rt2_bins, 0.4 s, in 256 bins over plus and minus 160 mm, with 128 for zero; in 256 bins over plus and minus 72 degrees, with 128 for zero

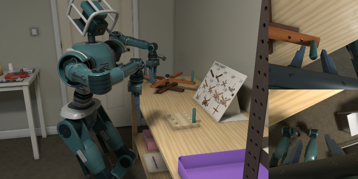R 332 -121 172, 0 1 -100, 33 -95 -1, 58. L 223 494 156, 0 1 -100, -27 -96 -1, 40. Base. Camera 781 -1296 659, -35 89 -31, 93 36 -3

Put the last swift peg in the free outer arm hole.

0 128 128 128 128 128 128 121 128 127 154 128 128 128 163 128 128 128
